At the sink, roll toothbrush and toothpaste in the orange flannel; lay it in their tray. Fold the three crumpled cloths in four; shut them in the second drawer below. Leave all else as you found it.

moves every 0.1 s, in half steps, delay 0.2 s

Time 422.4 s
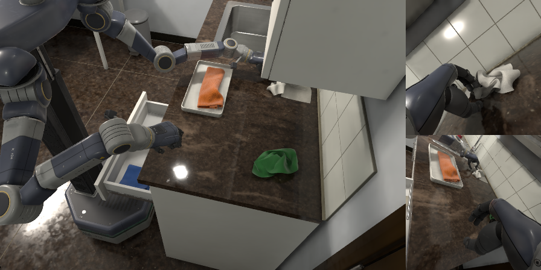C552 R481680378513598512572482567034t515522624i524572625m506571626r490540566l478539559e395665320 L588708500564575480429567521028t515475625i524431625m506431625r490459565l479461559e464688496

hold
L500498500
L503498498t500501499
L506496498
L508496497t500502499i500499500m500499500
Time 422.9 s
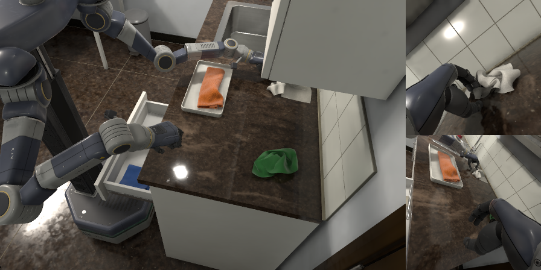C552 R481680378513598512572482567034t515522624i524572625m506571626r490540566l478539559e395665320 L589708500564575480429567521028t515474625i524431625m506431625r490459565l479461559e465687496

L508496497t500501500
L508496497
L506492495t500496500i500502500m500502500
L505490496t500499500i500501500m500501500
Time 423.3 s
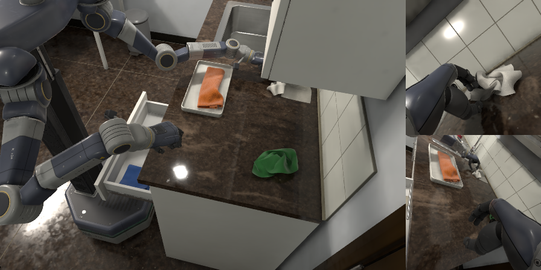C552 R481680378513598512572482567034t515522624i524572625m506571626r490540566l478539559e395665320 L591708499564575480429567521030t515476624i524431625m506431625r490459565l479461559e467685497

L502492496t500496500i500502500m500502500
L503492498t500501500i500500501m500500501
hold
Lm500499500
